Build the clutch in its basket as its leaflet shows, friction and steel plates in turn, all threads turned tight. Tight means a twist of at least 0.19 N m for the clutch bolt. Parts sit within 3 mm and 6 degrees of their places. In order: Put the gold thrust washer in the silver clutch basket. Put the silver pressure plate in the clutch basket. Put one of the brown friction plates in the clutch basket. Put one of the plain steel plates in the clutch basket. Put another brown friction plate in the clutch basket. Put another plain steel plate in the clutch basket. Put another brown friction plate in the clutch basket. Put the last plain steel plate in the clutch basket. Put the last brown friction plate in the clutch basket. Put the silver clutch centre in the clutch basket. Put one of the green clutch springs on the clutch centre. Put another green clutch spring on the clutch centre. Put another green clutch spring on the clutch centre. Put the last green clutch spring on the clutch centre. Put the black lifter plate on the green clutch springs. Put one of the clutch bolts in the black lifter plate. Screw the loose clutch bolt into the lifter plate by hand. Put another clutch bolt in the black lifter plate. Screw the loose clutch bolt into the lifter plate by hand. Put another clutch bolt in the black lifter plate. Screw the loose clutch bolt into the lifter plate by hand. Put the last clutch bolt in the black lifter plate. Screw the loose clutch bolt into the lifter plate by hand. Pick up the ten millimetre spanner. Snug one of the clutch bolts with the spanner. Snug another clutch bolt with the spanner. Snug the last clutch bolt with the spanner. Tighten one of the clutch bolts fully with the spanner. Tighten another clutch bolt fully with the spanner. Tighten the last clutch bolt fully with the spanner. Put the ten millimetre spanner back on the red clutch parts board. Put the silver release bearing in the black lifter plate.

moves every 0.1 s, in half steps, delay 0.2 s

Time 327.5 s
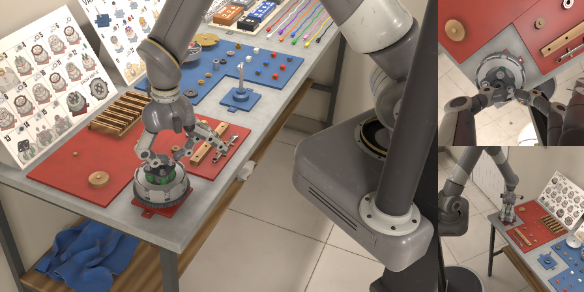C538 R470689474501600500585499553011t500481658i530624657m500516661r470624658e518540443

R502500501498394499500
R500498500498394499500i500500499
R498500499498394499500
R500500500500394500500i500501499e518500544
R500500500499394502500i500503497
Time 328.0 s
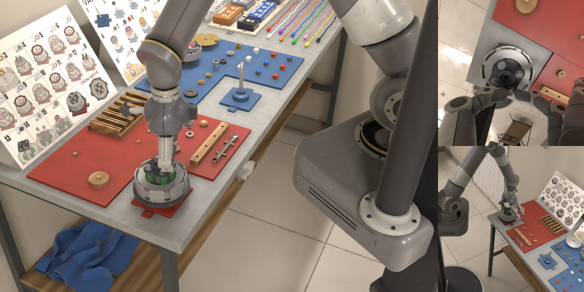C538 R470689475501600500496500600011t500481658i530623659m500516661r470625657e522539453

R500500500497394500500i500503497
R500500500498394499500i500505496
R500500500500394500500
R500500500500394500500i500505496
R500500500498394499500
